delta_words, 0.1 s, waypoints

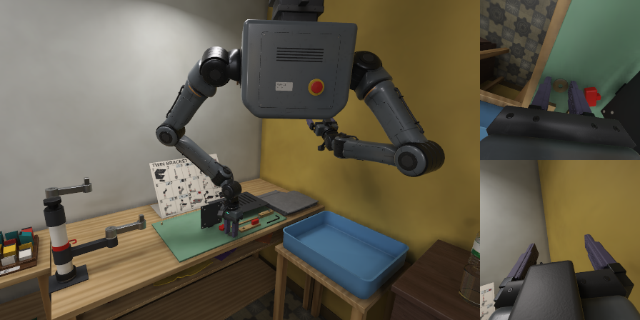R 392 108 1220, -10 -39 92, 99 -6 9, 94. L -26 613 994, 0 100 0, -78 0 62, 35. Base. Camera 1394, 1 26 97, 100 -2 0

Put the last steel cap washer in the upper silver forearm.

R up 1 tipnear 1 L right 0 tipaway 0 close 5 B500500500
